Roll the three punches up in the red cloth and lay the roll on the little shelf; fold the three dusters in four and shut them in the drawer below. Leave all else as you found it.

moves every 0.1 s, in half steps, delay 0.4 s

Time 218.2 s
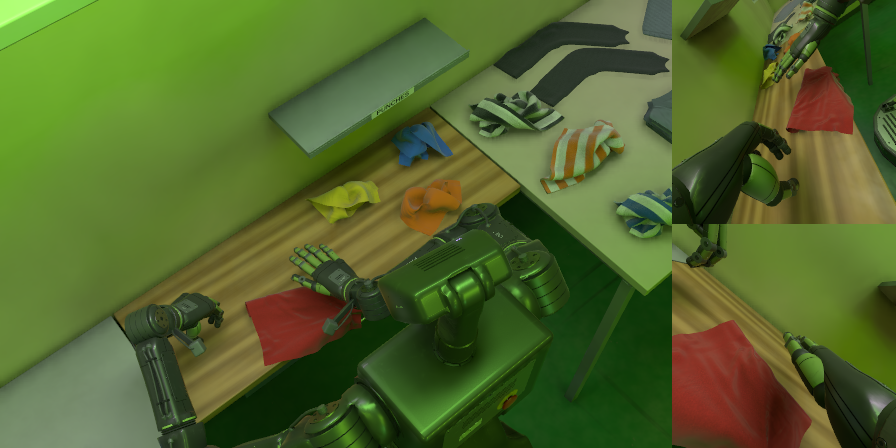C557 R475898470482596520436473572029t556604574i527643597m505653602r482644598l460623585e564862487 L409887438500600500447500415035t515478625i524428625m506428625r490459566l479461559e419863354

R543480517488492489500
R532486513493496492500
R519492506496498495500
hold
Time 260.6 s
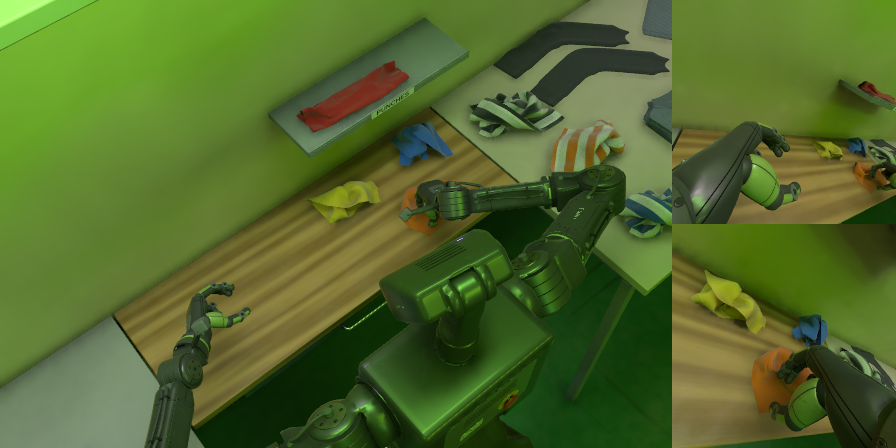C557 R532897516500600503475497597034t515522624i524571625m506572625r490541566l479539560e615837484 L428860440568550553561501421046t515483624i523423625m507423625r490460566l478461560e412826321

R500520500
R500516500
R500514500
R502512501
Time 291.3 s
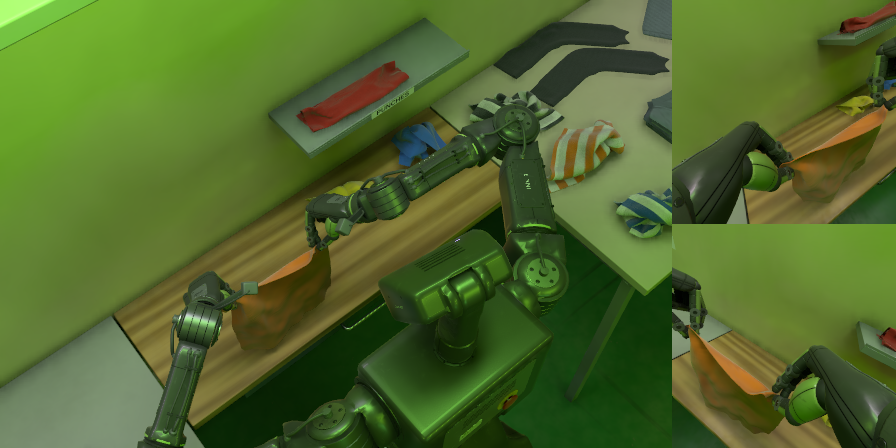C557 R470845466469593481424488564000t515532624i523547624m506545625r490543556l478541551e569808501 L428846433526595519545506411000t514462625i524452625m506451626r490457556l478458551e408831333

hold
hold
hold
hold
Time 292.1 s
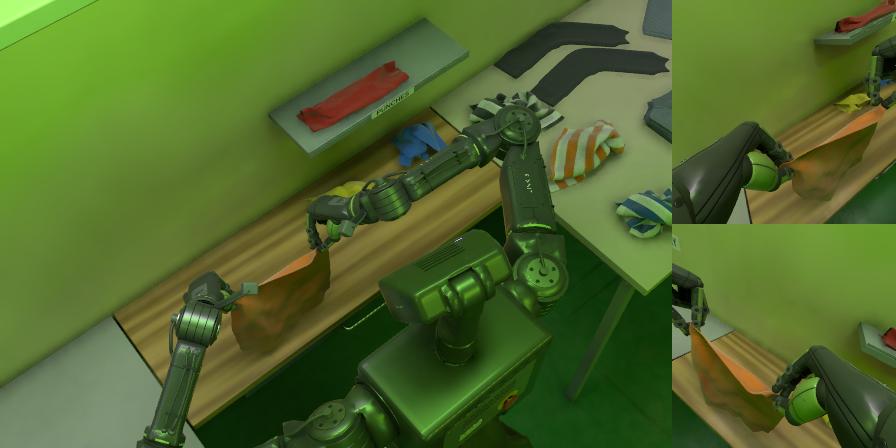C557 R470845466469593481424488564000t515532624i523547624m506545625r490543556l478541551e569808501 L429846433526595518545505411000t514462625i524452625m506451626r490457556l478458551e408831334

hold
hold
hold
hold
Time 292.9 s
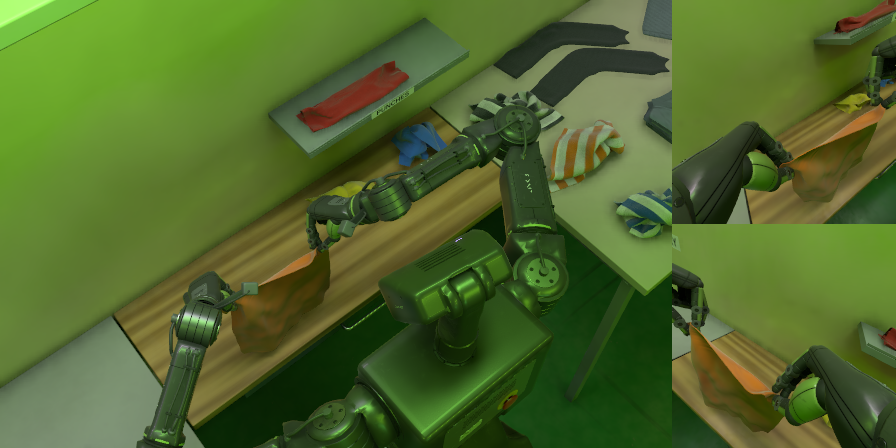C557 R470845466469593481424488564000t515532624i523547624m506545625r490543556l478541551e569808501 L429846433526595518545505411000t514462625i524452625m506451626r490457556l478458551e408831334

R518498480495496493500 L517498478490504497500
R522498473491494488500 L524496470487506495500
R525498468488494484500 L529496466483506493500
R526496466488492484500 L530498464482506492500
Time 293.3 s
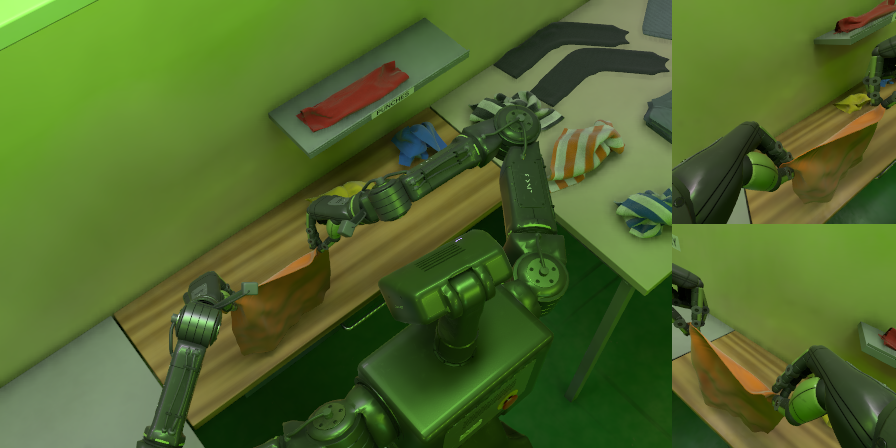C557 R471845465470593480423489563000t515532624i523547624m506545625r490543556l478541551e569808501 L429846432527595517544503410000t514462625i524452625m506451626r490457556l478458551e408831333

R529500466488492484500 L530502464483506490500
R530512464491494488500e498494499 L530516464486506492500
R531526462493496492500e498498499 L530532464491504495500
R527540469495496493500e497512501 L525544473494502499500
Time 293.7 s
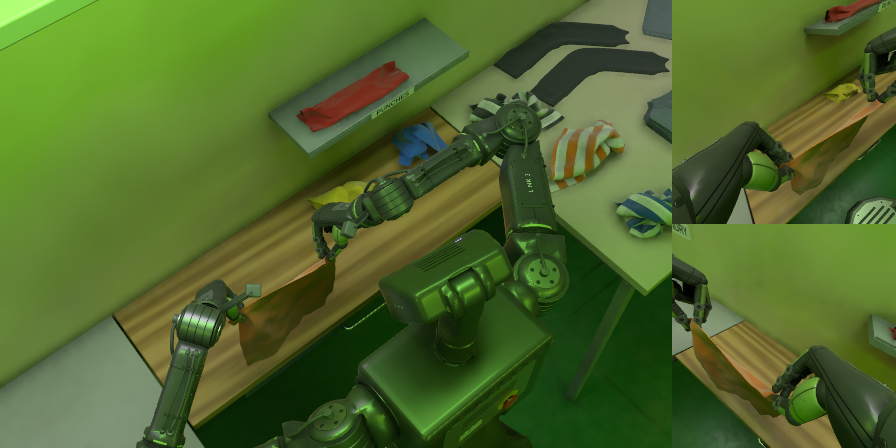C557 R476845458481594472420502560000t515532624i523546624m506545625r490543556l478541551e569806500 L434846424532595505541491409000t514461625i524452625m506451626r490457556l478458551e408829333

R519548479497498494500 L513548485496502500500
R505552496498500499500 L501550503500500500500
R494552510503502504500 L489552515506498501500
R488550521505502507500 L486550522507498504500
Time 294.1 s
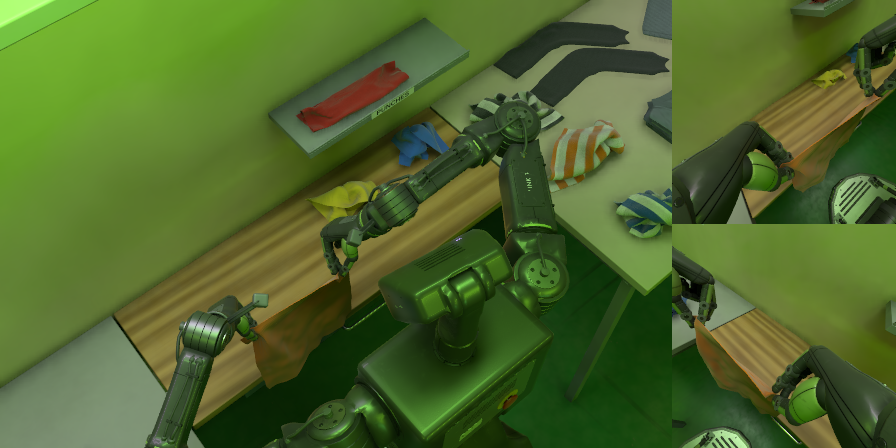C557 R482850451489594466418511557000t515532624i523547624m506546625r490543556l478541551e568806500 L440852417535594497538483409000t514461625i524452625m506451626r490457556l478458551e410828327

R485546523505502507500 L484544525507498504500
R482540529505504507500 L482536529509496505500
R478536531 L476532530509496505500e500512509
R476532535504502505500 L474528534507498504500
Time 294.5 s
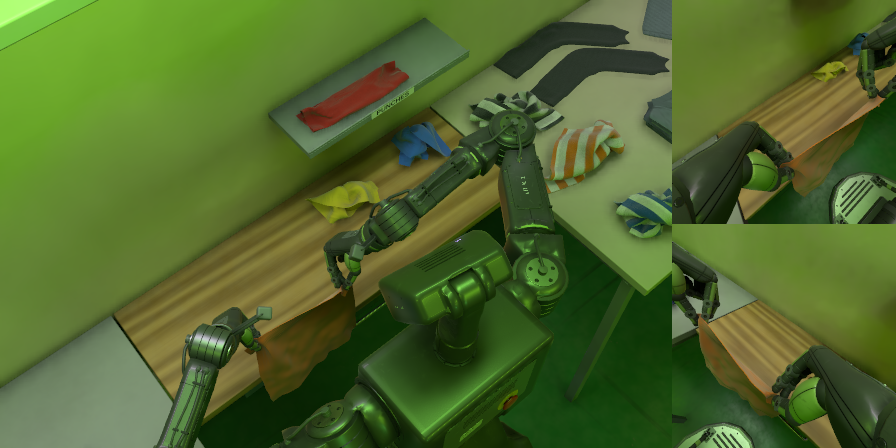C557 R481862452488594467419509557000t515532624i523547624m506546625r490543556l478541551e568814501 L438864419535594499538485409000t514461625i524452625m506451626r490457556l478458551e411831325

R473528535504502505500 L472526537507498504500
R471526539503502506500 L471526539507496504500
R470526541503502506500e494512499 L470524541507496504500
R471524543504502505500 L470524541507498504500
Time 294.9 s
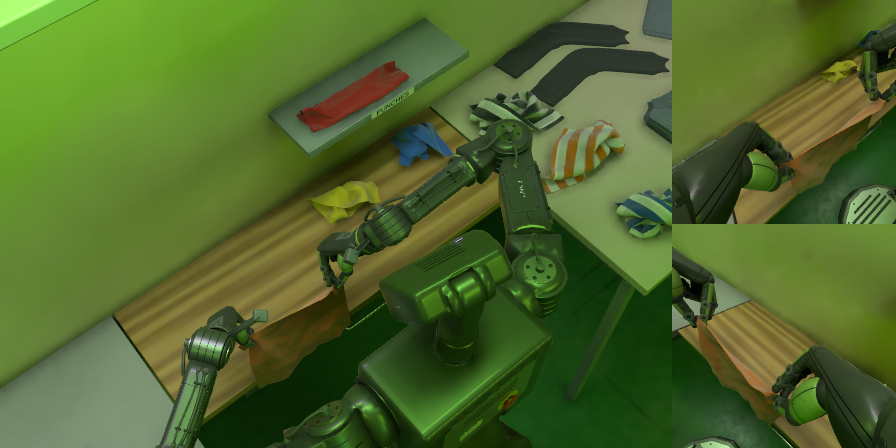C557 R475870459484594470419505559000t515532624i523547624m506546625r490543556l478541551e568820501 L433871426532595505540491409000t514461625i524452625m506451626r490457556l478458551e411834328

R469522542504502505500 L470524541507498504500
R469524542504502505500 L470524541507498504500
R470526541503502504500 L472522542505498503500
R470524541503502504500 L473522540503498502500
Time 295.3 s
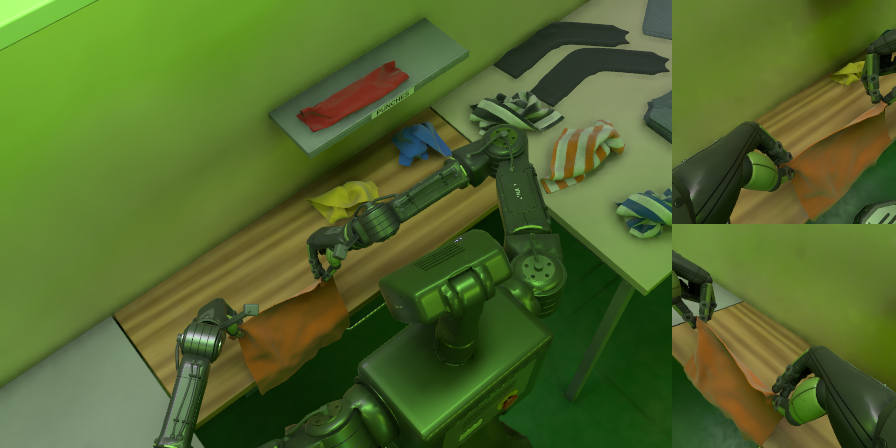C557 R468876468480594473420501560000t515532624i523547624m506546625r490543556l478541551e566823501 L426877435530595510542496409000t514461625i524452625m506451626r490457556l478458551e411840333

R471524539 L471522539503498502500
R471522539501502503500e483508497 L471522539
R471522539501502503500e477506496 L470522541503500502500
R472524542503502504500e477506496 L470520541
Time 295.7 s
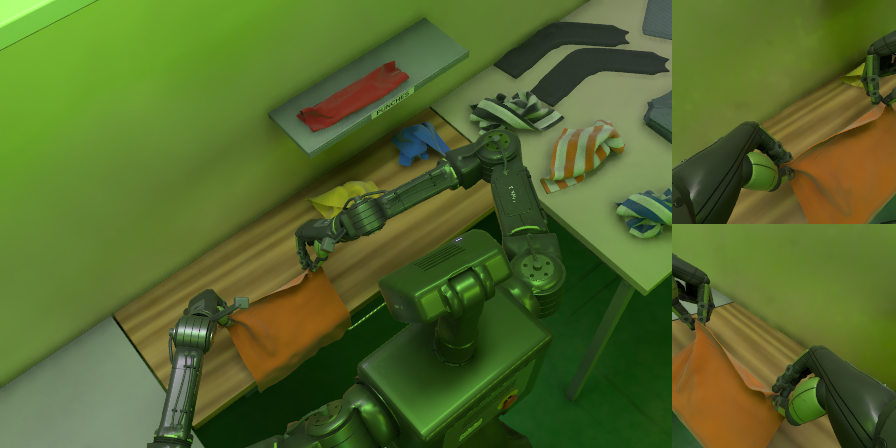C557 R461882478478594475421497561000t515532624i523547624m506546625r490543556l478541551e563827500 L419883444528595513543500410000t514461625i524452625m506451626r490457556l478458551e411845340

R470524541e473512494 L470520541503498502500
R470520541e472514493 L470520541
R470520541e472510493 L470520541
R471520543e470508492 L470520541
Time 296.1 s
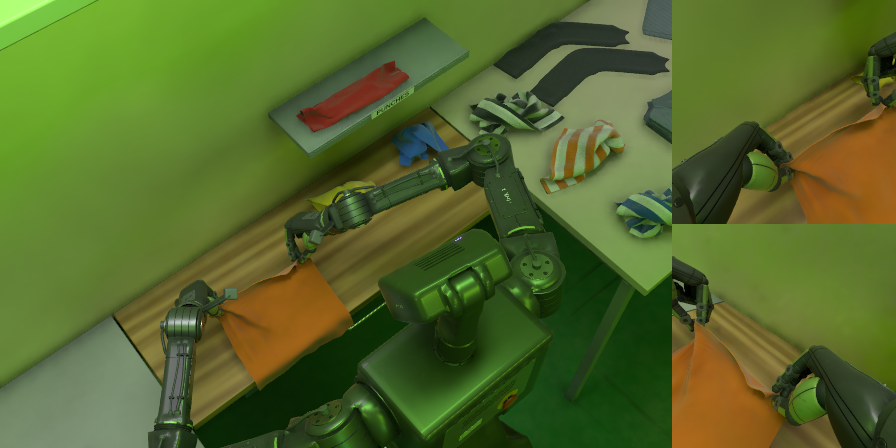C557 R454887486476594476421496562000t515532624i523547624m506546625r490543556l478541551e559828499 L412889453528595515543502410000t514461625i524452625m506451626r490457556l478458551e411849348

R469520542e466508490 L470518541
R470520541502500501500e463510488 L472518542
R470518541e461508487 L472518542
R472516537e464508487 L473516535
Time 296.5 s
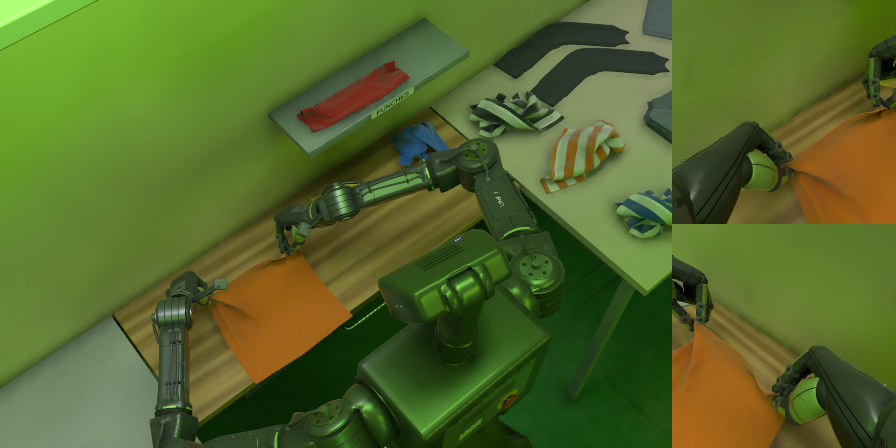C557 R447892496475594476422495562000t515532624i523547624m506546625r490543556l478541551e553830498 L405894462527595516544502410000t514461625i524452625m506451626r490457556l478458551e412852357

R475512532e467510486 L478512531
R482510524e476508486 L482508524
R488504516e478506490 L487504518
R497502510 L495502509
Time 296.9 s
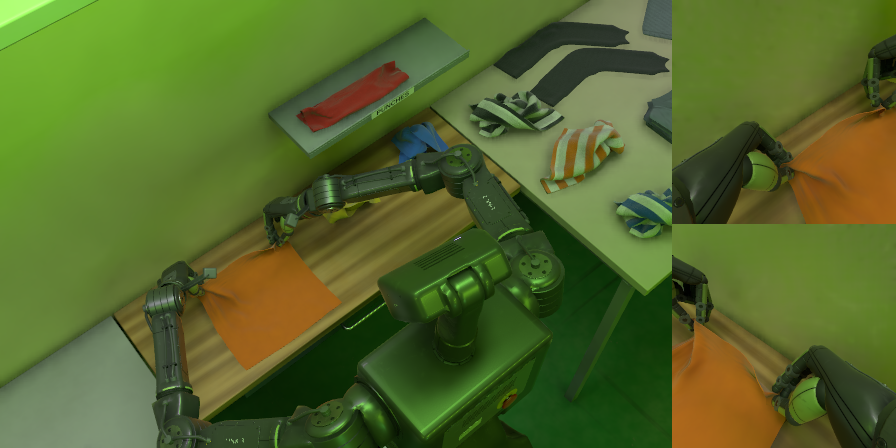C557 R440897505475594476421495562000t515532624i523547624m506546625r490543556l478541551e545832495 L398898471527595516544502410000t514461625i524452625m506451626r490457556l478458551e414853368

R501498503501502503500
R503498499
hold
hold
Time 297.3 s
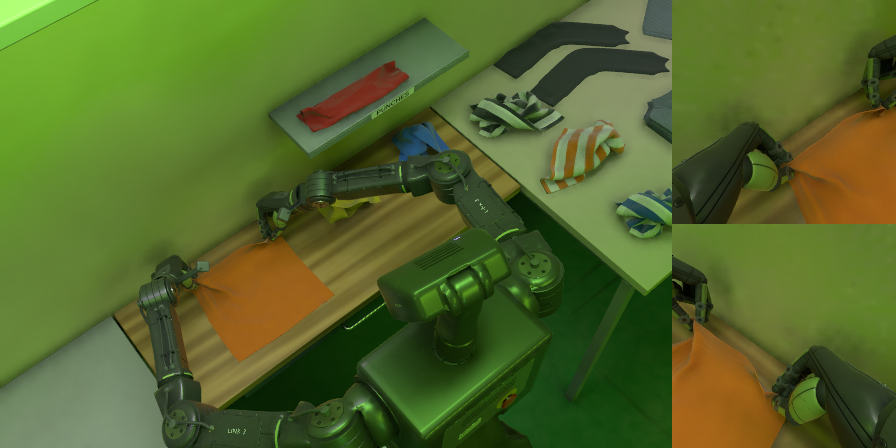C557 R437898509475594476422495562000t515532624i523547624m506546625r490543556l478541551e541833494 L395900475527595516544503410000t514461625i524452625m506451626r490457556l478458551e416853373

hold
hold
L502496501
hold
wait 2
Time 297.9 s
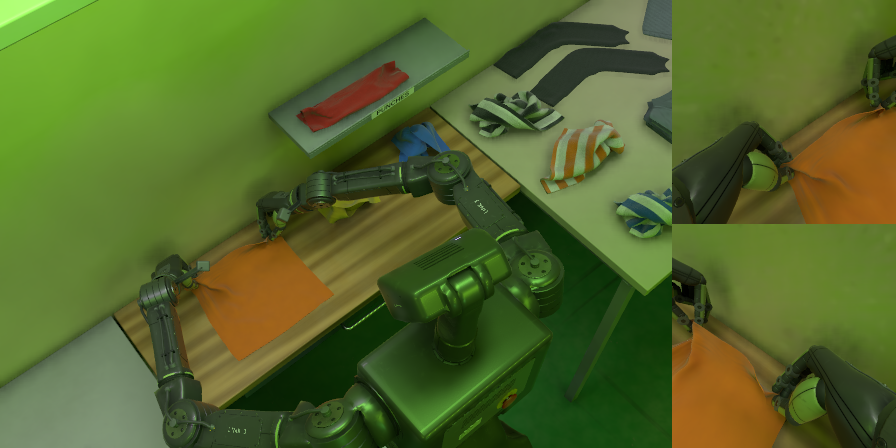C557 R437899509474594477422494562000t515532624i523547624m506546625r490543556l478541551e541833494 L395900475527595516544503410000t514461625i524452625m506451626r490457556l478458551e416853373

R507484492503498499500 L508484493504500505500
R512470486505494498500 L513472485506500506500
R519460479507494499500 L518462476509498508500
R522458473507492499500 L521458471511498509500
R524464470507492499500 L525464468511500509500
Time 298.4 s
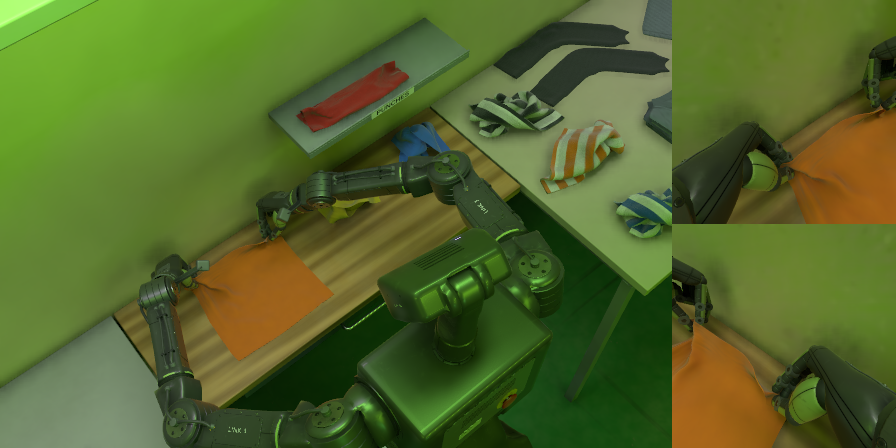C557 R437898509474594477422494562000t515532624i523547624m506546625r490543556l478541551e542833494 L395900475527595516544503410000t514461625i524452625m506451626r490457556l478458551e415853372

R525474468508492498500 L526476466511500509500
R527484465508488498500e523482508 L529486466513500510500
R528488463509486500500 L531490462513502510500
R531494460509486500500 L532492459513502510500
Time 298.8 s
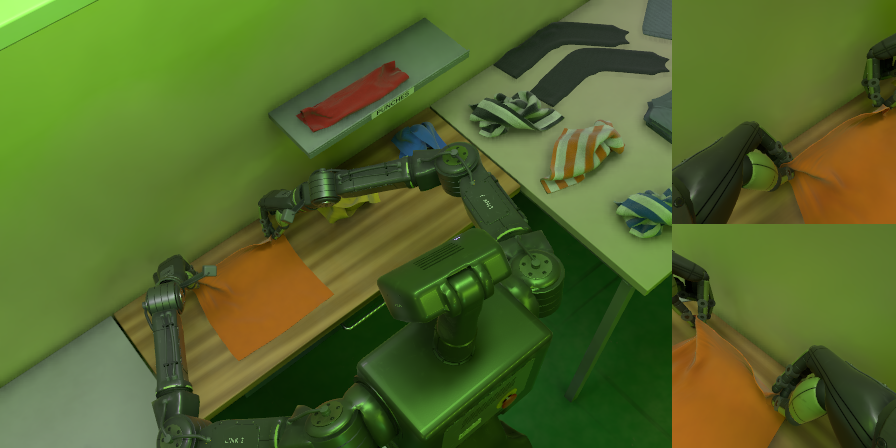C557 R440890504476595481419491558000t515532624i523547624m506546625r490543556l478541551e547828497 L398892470520595524545513411000t514461625i524452625m506451626r490457556l478458551e413853361

R533494457509486500500 L534494455515500511500
R536494456509486500500 L537496454515500511500
R535494458511484501500 L536498456515502511500e512500442
R532498459509486500500 L532500459513502510500
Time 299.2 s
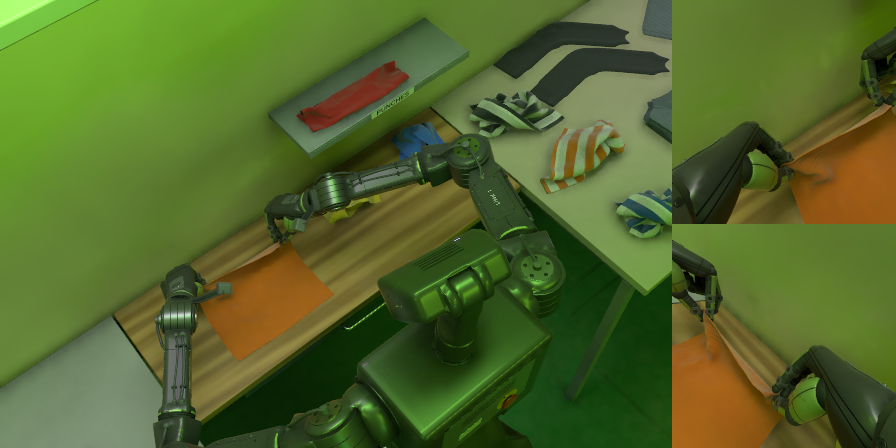C557 R446888497478596486414488550000t515532624i523546624m506546625r490543556l478541551e553826499 L404889463514594532543524413000t514461625i524452625m506451626r490457556l478458551e414854349

R531504460509486500500 L531504460512502511500
R531510462509486500500 L531512460512502511500
R530518464509488500500e515506502 L531518462512504511500
R529526466506488501500e516514500 L528528463511504509500
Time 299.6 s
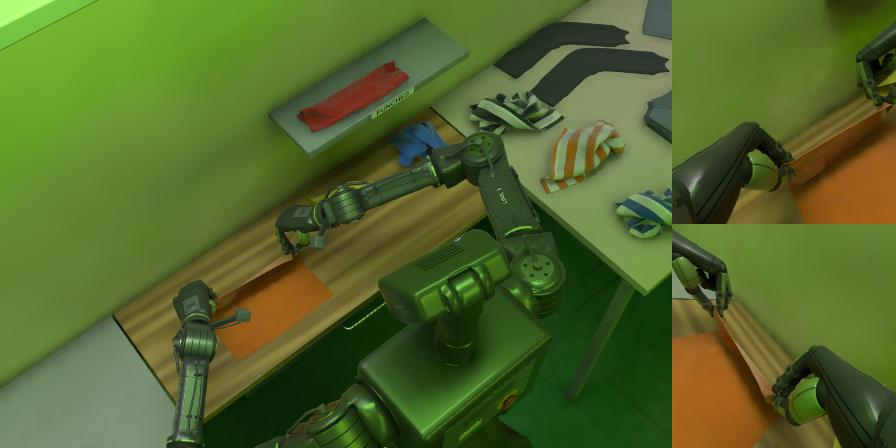C557 R453887488478597491410484539000t515532624i523546624m506546625r490543556l478541551e559826500 L411888454506590542540537416000t514461625i524452625m506451626r490457556l478458551e416855335

R528530467506488501500e515524497 L527534465511504509500
R527534469509488500500e514528496 L525536468510504510500
R524534470507488499500e509524496 L524534470510504510500
R520532477505490498500e506520497 L519534474507504508500
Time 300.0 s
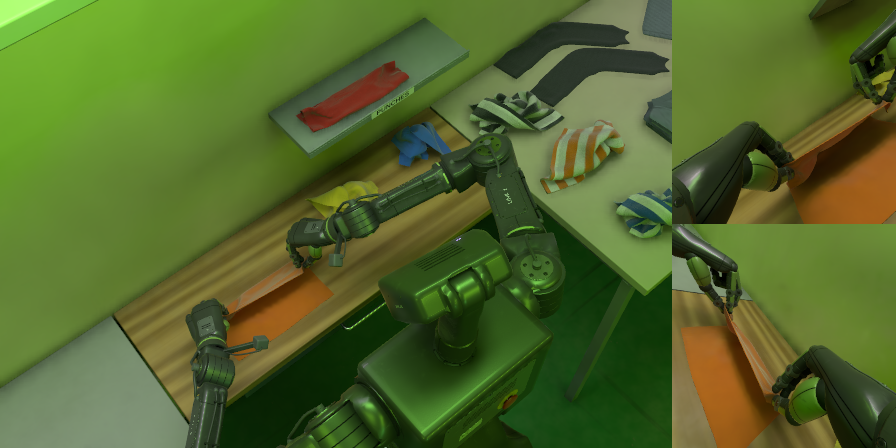C557 R459890480479598495406481530000t515532624i523546624m506546625r490543556l478541551e562829500 L417892446500586550534547419000t514461625i524452625m506451626r490457556l478458551e422858325

R517528482504492500500e505520496 L514530478505502507500
R512526486504496500500 L512524484504502505500
R510518490503496499500 L510518487503502504500
R507508495 L504510493
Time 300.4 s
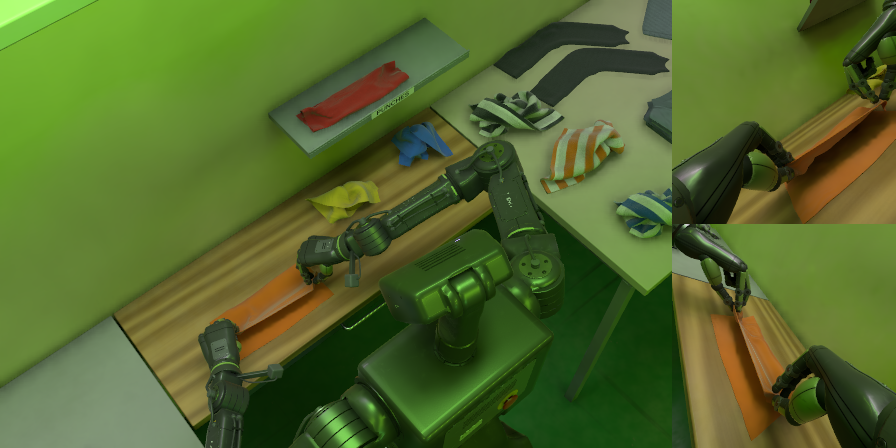C557 R464898474479598498404480520000t515532624i523546624m506546625r490543556l478541551e565834499 L422899440496582557528555422000t514461625i524452625m506451626r490457556l478458551e432864318

hold
hold
hold
hold
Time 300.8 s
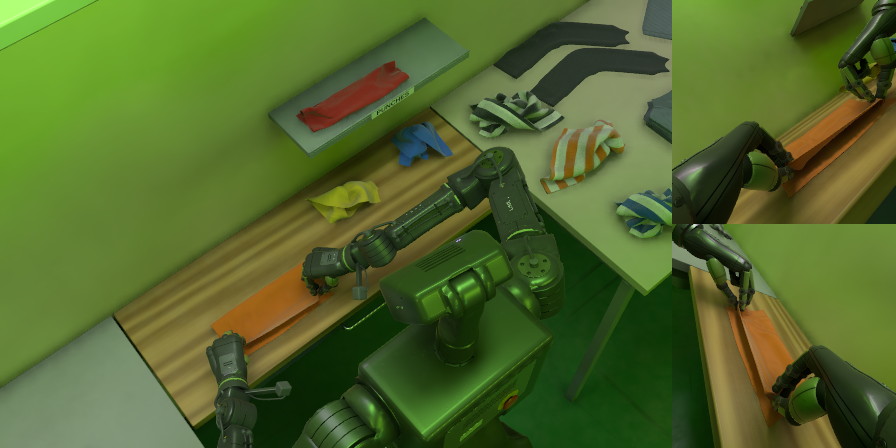C557 R466903471479598500403480516000t515532624i523547624m506546625r490543556l478541551e565837498 L424904437494581559525558423000t514461625i524452625m506451626r490457556l478458551e436867315

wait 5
Ri498494498r500501500 L500494500i497507497
Rt501508498i500501500m500502499r500500502l500499501 L499492502t502490496i498501499m500502497r500501502l500500501
R503496504t500497500i501512502m501515501r500499504l501498505 L499490502t501504498i501489501m501489499r500501503l501502503
Rt500490500i501523501m501527502r500498508l501497506 L500492500t501514499i501482500m500482500r500502508l501502505
Rt499488501m500521501l501499506 L500492500t500517500i500482500m500483500r500501505l500501504
R502496501i500514500m500512500r500499504l500500504 L500492500t500512501m500489500l500501502
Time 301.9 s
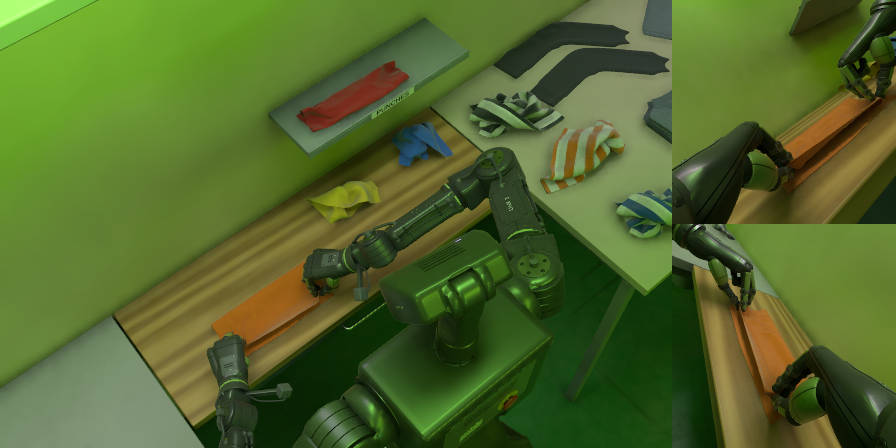C557 R466903471480598500403480516000t515532624i523547625m506546625r490543556l478541551e565837498 L424904437494581559525558423000t514461625i524451625m506451626r490457556l478458551e436867315

Ri500506499r500500502 Li499496500r500500502l500500502
Rt500499500r500500502 Lt500501500m500499500
Ri500501500 Lt500499500r500500502
Rl501500501 Lt500499500r500500502l501500502
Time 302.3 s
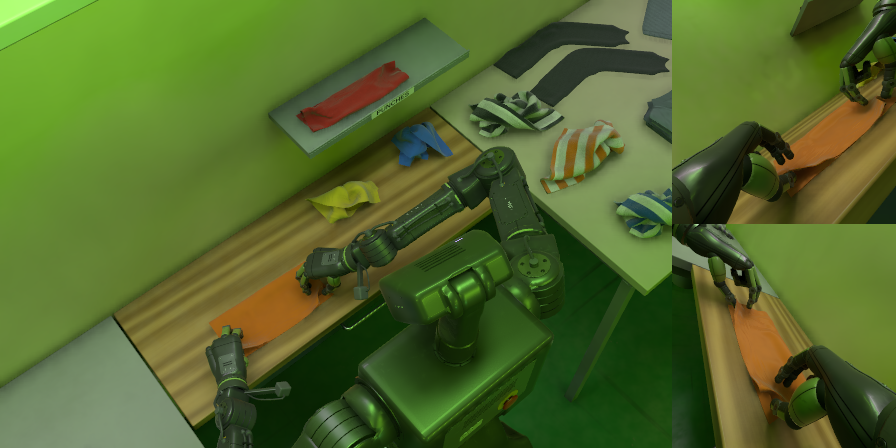C557 R466903472480598500403480516031t515523624i524568626m506570626r490541564l479539558e566837498 L423903437494581559525558423026t515474624i525433626m506433626r490459562l478460556e435866315

hold
Lr500501501
Ll500501501
hold
R503494499 L502496497
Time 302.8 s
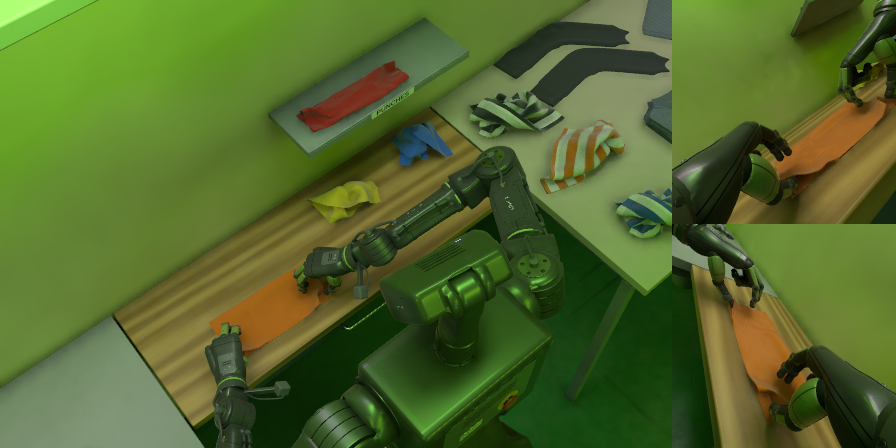C557 R466903472480598500403480516036t515521624i524572626m506572626r490541566l479539560e566837498 L423903437494581559525558423030t515476624i524431626m506431625r490460566l479461559e435866315

R504480500 L504494477
R509464500 L504490456
R514454499501502503500 L503484449496506503500
R521452500503504504500 L503478454492510502500
R531456502503508506500 L502474464485516503500
R540460502504510509500 L503470474481520505500
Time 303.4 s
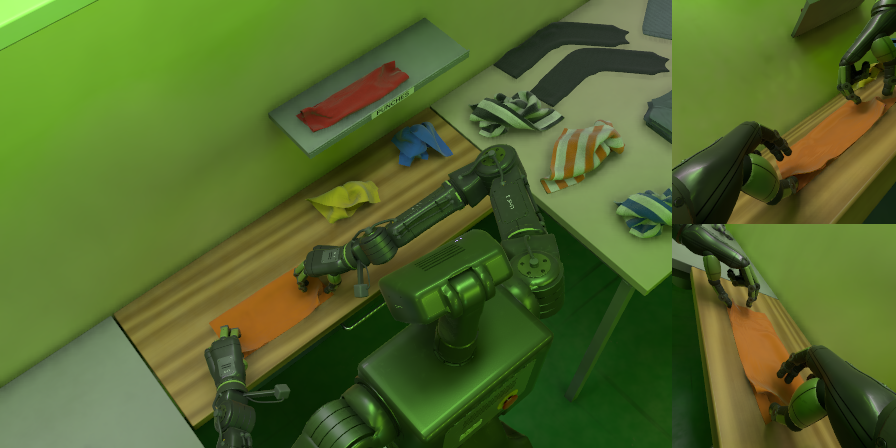C557 R467899472480598500403480516036t515521624i524572626m506572626r490541566l479539560e567834499 L423902432494581559525558423030t515476624i524431626m506431625r490460566l478461560e436864311

R553468500504510509500e557494497 L502464480480522507500
R560472499504510509500 L504462484479522504500
R556480499505508507500 L501466487482518504500
R549486498503508506500 L499470490486512504500
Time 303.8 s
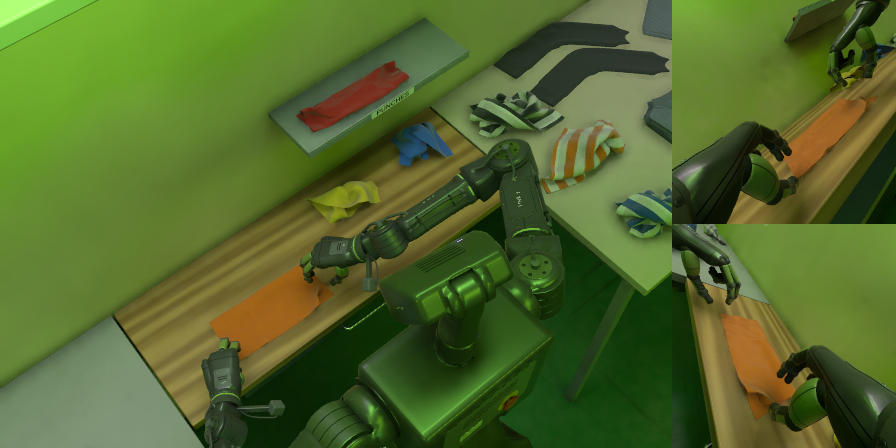C557 R473890472475597503405475521036t515521624i524572626m506572626r490541566l479539560e575832499 L424897424498586551515551415030t515476624i524431626m506431625r490460566l478461560e427846307

R545490498502506505500 L498474495488510505500
R540494498503504504500 L501476498489510503500
R531498499503504504500 L504482500493508501500
R517500498 L505490498497506501500
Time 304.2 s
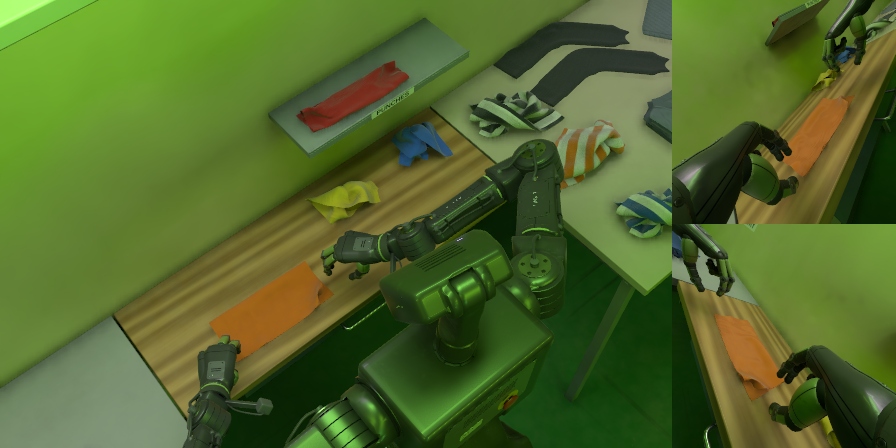C557 R484885472470595508409469526036t515521624i524572626m506572626r490541566l479539560e587832498 L423891421501592539502539408030t515476624i524431626m506431625r490460566l478461560e418826311

R506498501500500500500
L502496501500500500500
hold
hold
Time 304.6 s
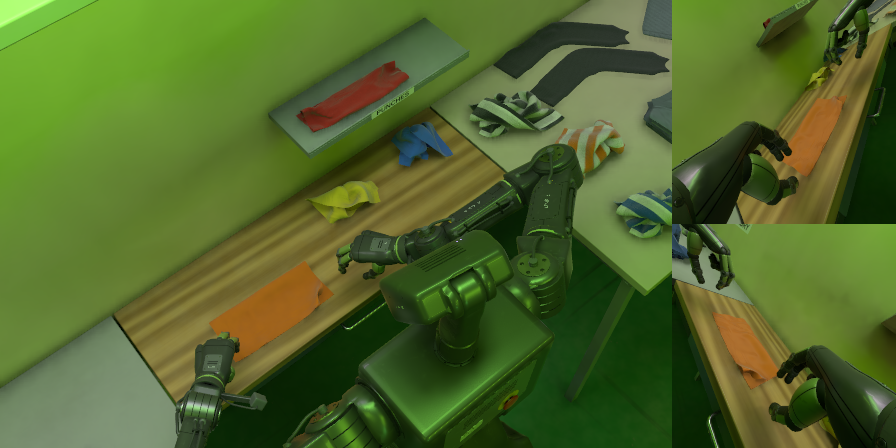C557 R490885472468594510410466528036t515521624i524572626m506572626r490541566l479539560e594833496 L423887420501594534496534406030t515476624i524431626m506431625r490460566l478461560e417823311

R522510494502500505500t500502500i500498500m500498500 L503498511497506501500t500508500i500492500m500492500
R543522490503500511500t501507499i499496499m500496499r500500499l500500499 L508498523495512502500
R561534486505500516500t500503500i500498500m500498500r500499500 L512498532492518502500
R566540484505500519500t500507499i499496499m500496499r500500498l500500499 L515498538492522502500e487548539
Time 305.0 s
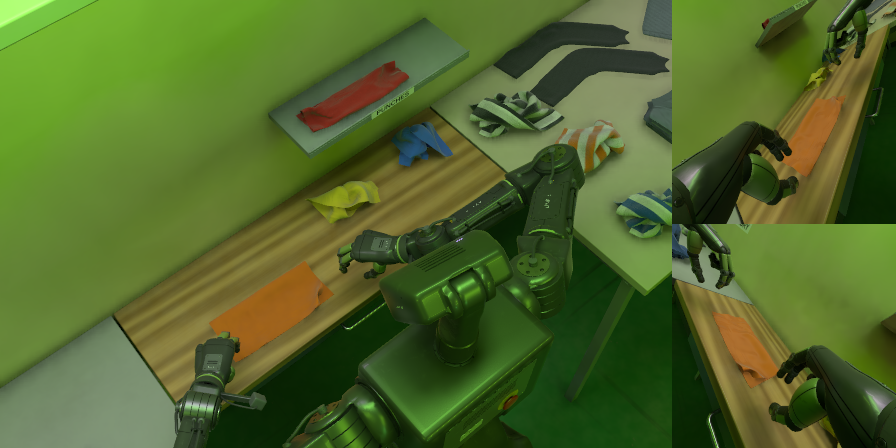C557 R490885472468594510410466528036t515521624i524572626m506572626r490541566l479539560e594833496 L423887420501594534496534406030t515476624i524431626m506431625r490460566l478461560e417823311

R563544485506500522500t500501500i500499500m500499500r500499500l500500501 L516498541492524502500
R555544487506502522500t500498500m500501500l500500501 L516500541491524504500
R545546489508502523500t500496501i500501501r500500501 L513498542491524504500
R537546491509504525500m500501500e521524475 L514498540491522504500
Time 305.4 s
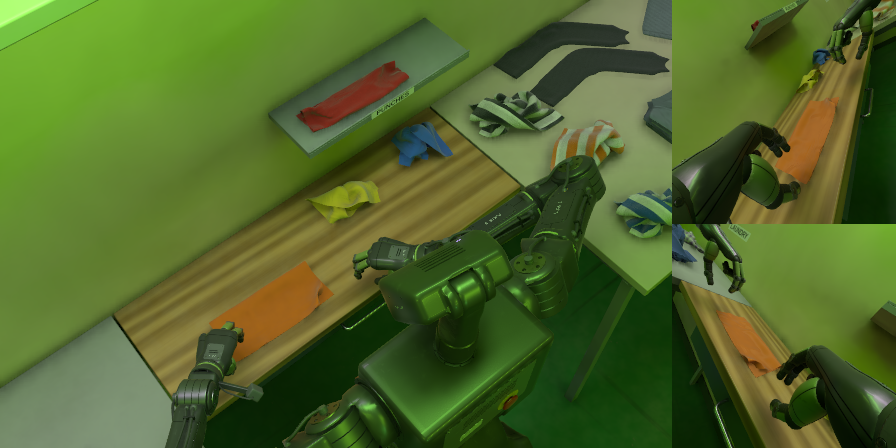C557 R501891470458590513414456527028t515526624i524569625m506569625r490540566l479539559e609837488 L425887427504596529484529406045t515483624i524423626m506423625r490460566l478461560e415831318

R533546491510504526500e507528483 L514500540491522504500
R529544489510504526500 L516500541489524503500
R526544490509506528500 L517500539490524501500
R523544492509506528500 L517502539492524502500
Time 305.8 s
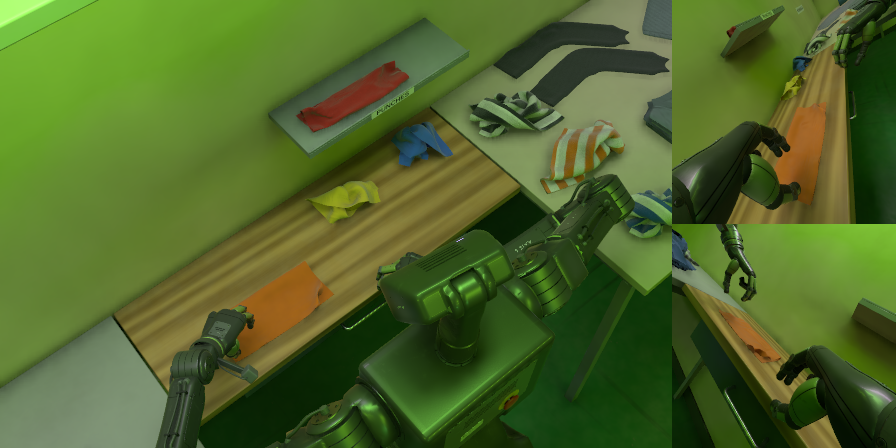C557 R510901468444581519423441526030t515524624i523569626m506570625r490540566l478539560e618842480 L428888435506598521467522408046t515483624i524423626m506423625r490460566l478461560e412840329

R518542492510504526500 L518504538493524505500
R513542493510504526500 L520506539494524506500
R506542497510506526500 L520512539495524504500
R501542498510506526500 L519516536495524504500
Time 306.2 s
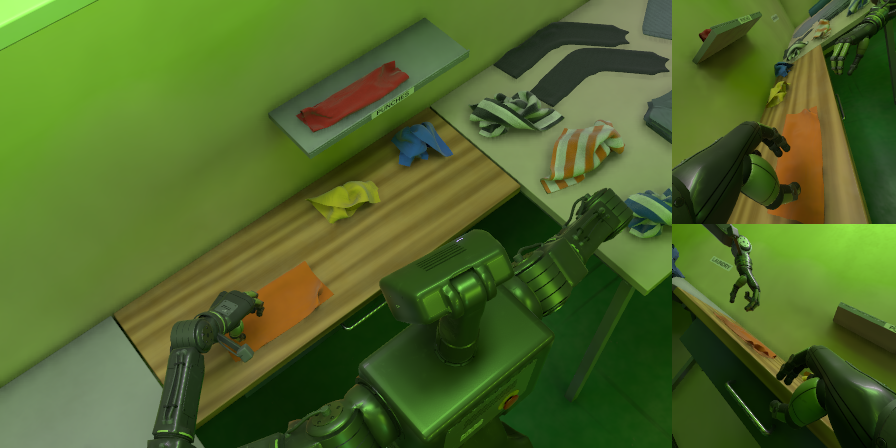C557 R516911467430566527438425523030t515524625i523569626m506569625r490540566l478539560e616850477 L432889444508599513451515414046t515483624i524423626m506423625r490460566l478461560e410846344

R494540503511506525500 L519520536495524504500
R487538507511506525500 L520524534495524504500
R483534509511504522500 L519522531497522505500
R481530510508504518500 L517520528497518505500
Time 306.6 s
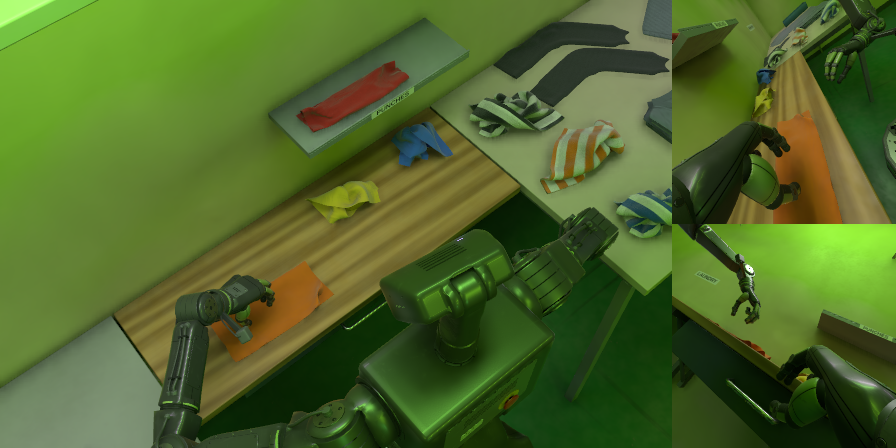C557 R517919466420549534455413519030t515524625i523569626m506569625r490540566l478539560e610863473 L435891452506600507436509424046t515483624i524423626m506423625r490460566l478461560e411849358

R483522509507504516500 L513516521498514503500
R487516507505504512500 L510510515499510502500
R494508503 L506504506499506502500
hold
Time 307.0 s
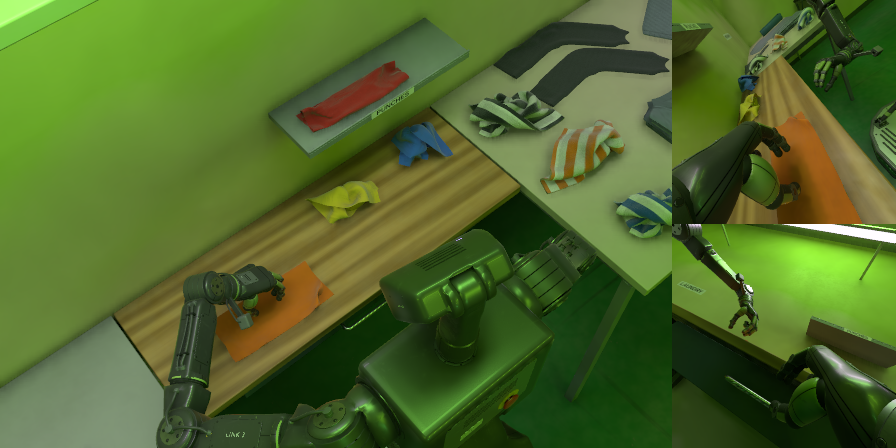C557 R513927469414532539471405513030t515524625i523569626m506569625r490540566l478539560e600875467 L439897459504600503424505435046t515483624i524423626m506423625r490460566l478461560e414851370

hold
hold
hold
R498498499
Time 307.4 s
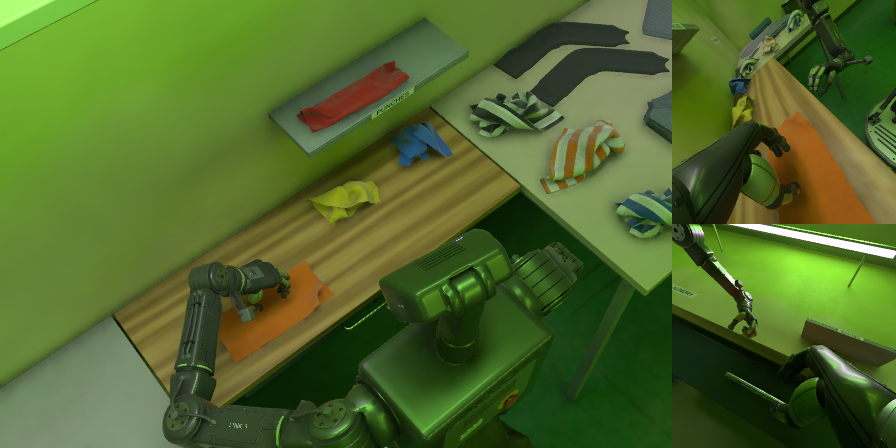C557 R511929470413526541476404512030t515524625i523569626m506569625r490540566l478539560e596878465 L440898461503600502421503439046t515483624i524423626m506423625r490460566l478461560e415852374

hold
hold
R498498499
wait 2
R495502502
R488506505
R482508508
R479510509
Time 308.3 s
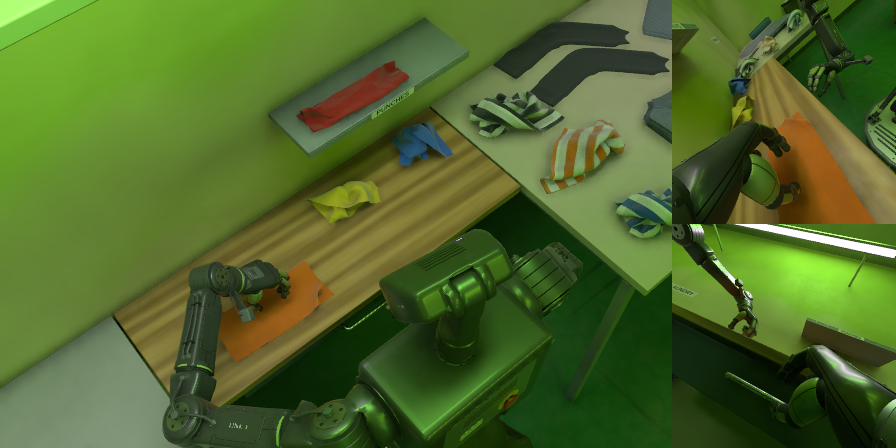C557 R511929470413527542476404512030t515524625i523569626m506569625r490540566l478539560e596878465 L440898461503600502421503439046t515483624i524423626m506423625r490460566l478461560e415852374

R476508510
R476506510
R478504511
R482502508
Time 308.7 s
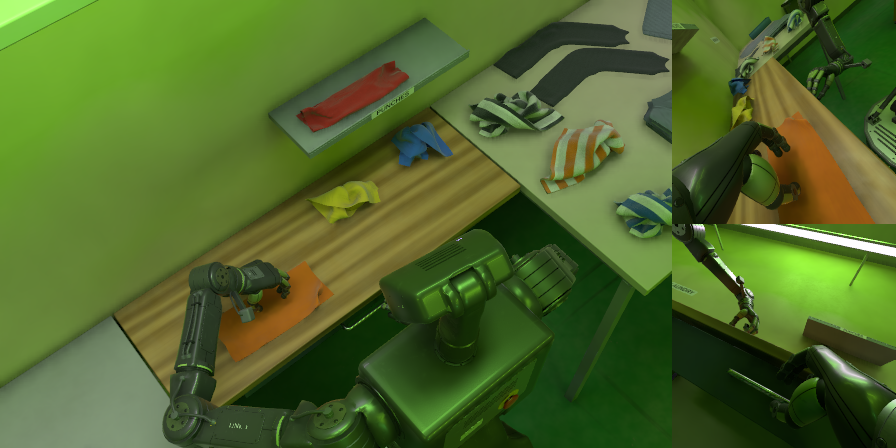C557 R507931472413527542476404512030t515524625i523569626m506569625r490540566l478539560e593880464 L440898461503600502421503439046t515483624i524423626m506423625r490460566l478461560e415852374

R485500506
R489500503
R493500501
hold
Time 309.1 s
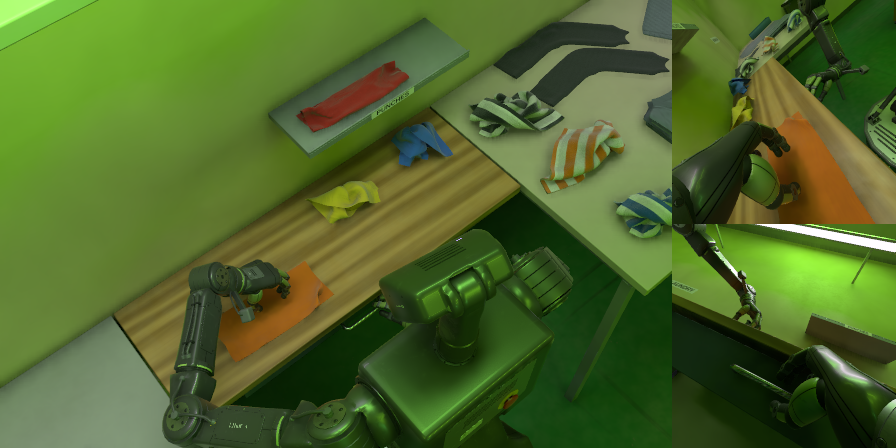C557 R502932474413526541476404512030t515524625i523569626m506569625r490540566l478539560e589881464 L440898461503600502421503439046t515483624i524423626m506423625r490460566l478461560e415852374

hold
hold
Rt500506500i500493500m500495500
hold
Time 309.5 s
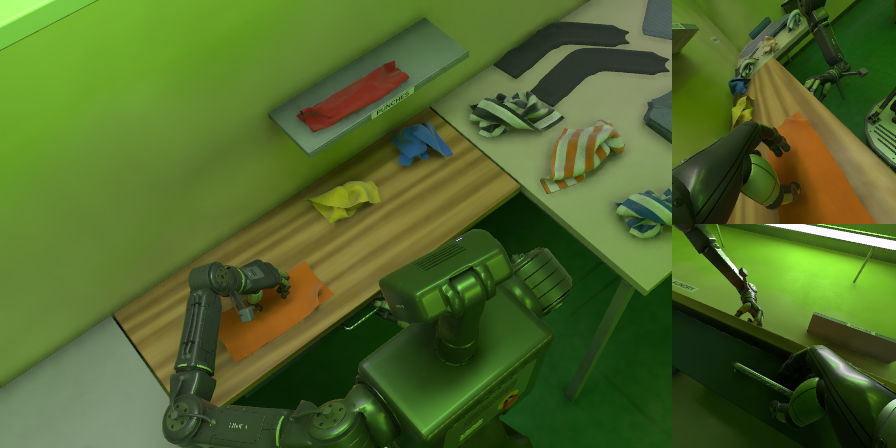C557 R501932475413527542476404512030t515524625i523569626m506569625r490540566l478539560e587882464 L440898461503600502421503439046t515483624i524423626m506423625r490460566l478461560e415852374

Rt500506500i500493499m500495500
Rt500505500i500493499m500495500
Rt500504500i500494500m500495500
Rt500505500m500495500
Rt500505500i500499500m500495500
Rt500505500m500495500
